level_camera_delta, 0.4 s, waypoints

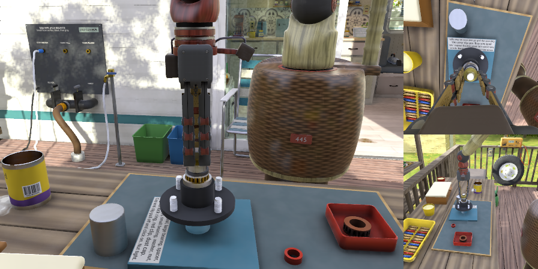R -10 215 528, 0 100 0, -2 0 100, 36. Camera 400, 0 34 94, 100 1 0

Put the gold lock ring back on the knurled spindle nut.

R500500500500499500512
